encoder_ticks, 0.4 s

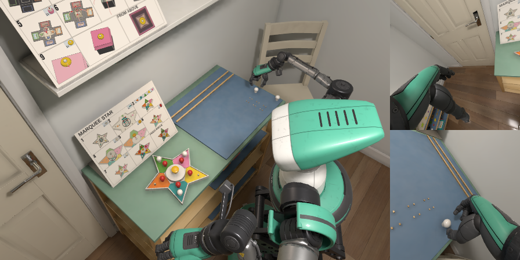R joints 108 135 -96 94 112 -61 -46, 222 -670 65, 0 0 -100, 100 -1 0, 24, tips 15 20 124, 15 74 126, 7 43 74, -10 40 66, -21 39 59. L joints 139 77 -66 107 92 -115 37, 381 371 427, 0 0 -100, -99 -16 0, 96, tips 15 12 123, 21 -106 124, 4 -106 125, -13 -107 122, -28 -104 102. Torso joints 180. Base. Camera 317 569 1158, 13 -61 -78, -98 -20 0
3272,3579,957,3120,3319,1355,1520,24,15,20,124,15,74,126,7,43,74,-10,40,66,-21,39,59,3624,2929,1293,3267,3096,735,2466,96,15,12,123,21,-106,124,4,-106,125,-13,-107,122,-28,-104,102,180,0,0,2048

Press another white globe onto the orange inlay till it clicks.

3283,3578,914,3118,3316,1387,1505,13,15,27,124,15,64,126,7,43,74,-10,41,65,-22,39,60,3624,2929,1293,3267,3096,736,2466,96,15,12,123,21,-106,124,4,-106,125,-13,-107,122,-28,-104,102,180,0,0,2048
